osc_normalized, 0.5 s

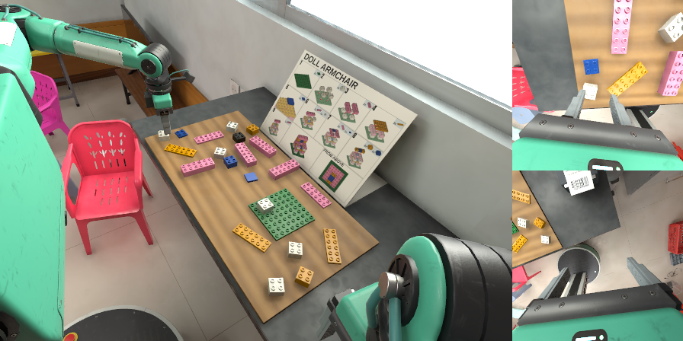R 442 -333 268, 0 0 -100, 0 -100 0, 110. L 378 467 71, 1 -1 -100, -5 -100 0, 48. Base. Camera 288 -346 642, 34 64 -69, 92 -39 8

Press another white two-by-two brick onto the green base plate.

[0.000, 0.000, 0.000, 0.000, 0.000, 0.000, -1.00, -0.038, 0.087, -0.083, 0.005, 0.007, -0.034, 0.13, 0.000, 0.000, 0.000]
